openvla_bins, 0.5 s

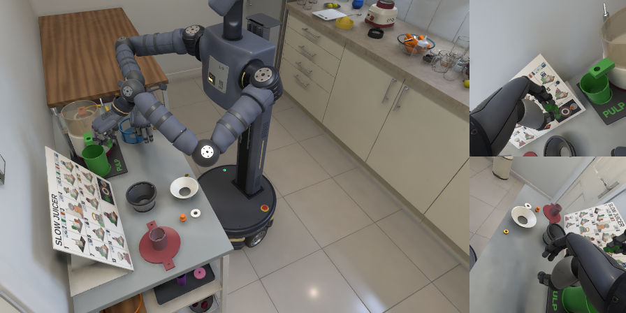R -352 -84 1237, -3 71 70, 24 69 -69, 29, tips 15 24 124, 24 69 125, 6 69 125, -10 40 66, -22 39 60. L -452 -56 1079, -11 74 66, 90 -21 38, 8, tips 15 -34 124, 24 -57 125, 6 -58 124, -10 -42 56, -22 -42 51. Base. Camera 1718, 4 -72 -69

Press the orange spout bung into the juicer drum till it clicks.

173 205 89 128 131 131 79 128 128 128 128 128 128 128 128 128 128 128 128 128 128 128 90 101 78 127 129 130 0 128 128 128 128 128 128 128 128 128 128 128 128 128 128 128 128 128 128
